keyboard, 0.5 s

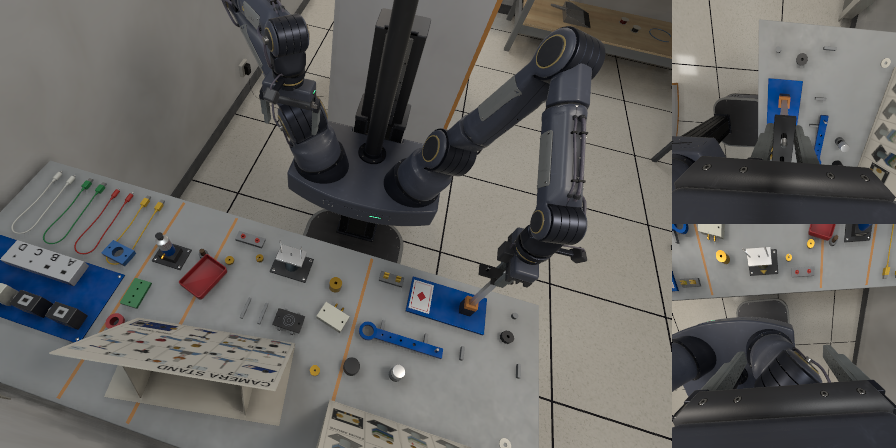R -64 648 691, 0 100 0, -97 0 26, 110. L 434 758 351, 0 100 0, -29 0 -96, 28. Base. Camera 1002, 6 85 53, 100 -7 0

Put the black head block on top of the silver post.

L> f7 w1 x5
